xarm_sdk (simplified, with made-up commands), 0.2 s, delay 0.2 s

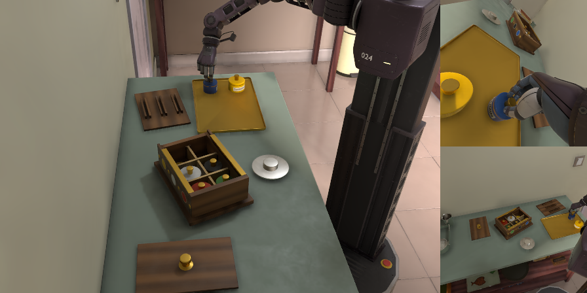R 196 -581 62, 0 0 -100, 90 43 0, 16, tips 12 25 105, 20 54 106, 5 54 106, -8 34 55, -18 33 50. Base. Camera 1314 406 914, -60 -50 -62, -65 76 1
arm.set_servo_cartesian([195.9, -580.8, 61.8, -179.9, 0.0, 115.7])
arm.set_gripper_position(173)
arm.move_thumb(12.5, 25.0, 104.9)
arm.move_index(20.1, 54.1, 105.6)
arm.move_middle(5.1, 53.8, 106.0)
arm.move_ring(-8.1, 34.1, 55.2)
arm.move_little(-18.0, 32.7, 50.1)
base.move(0.0, 0.0, 0.0)

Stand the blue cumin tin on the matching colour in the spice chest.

arm.set_servo_cartesian([196.6, -580.2, 93.3, -179.9, 0.1, 115.7])
arm.set_gripper_position(134)
arm.move_thumb(12.8, 27.0, 104.4)
arm.move_index(20.1, 52.1, 105.6)
arm.move_middle(5.1, 52.8, 106.0)
arm.move_ring(-8.2, 34.1, 55.3)
arm.move_little(-17.8, 32.7, 50.1)
